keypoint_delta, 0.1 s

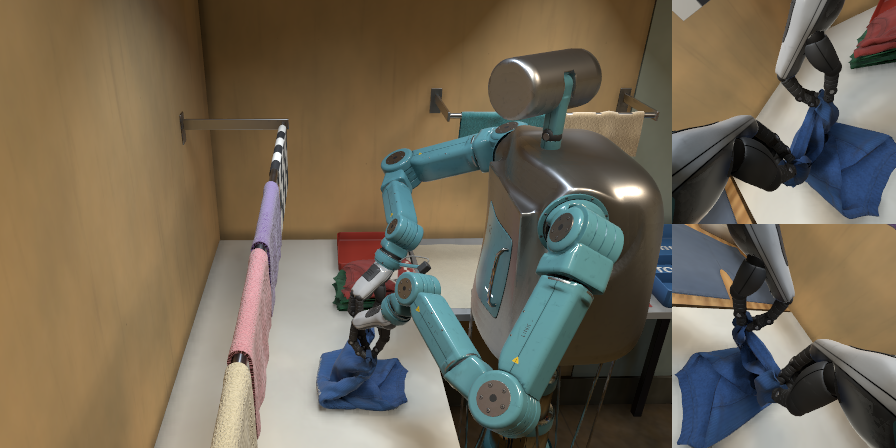R 80 838 1175, 4 100 0, -89 3 -45, 0, tips 16 42 122, 21 57 125, 4 54 123. L 79 837 1051, 3 100 0, 90 -3 -43, 0, tips 15 -42 123, 22 -56 125, 5 -56 124. Base. Camera 986, 0 45 89, 100 0 0

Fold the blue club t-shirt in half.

R509512500505500502505500502t501514494i500489496m500497499 L509512501507499500507500500t502486494i499513495m500504498 B500500500
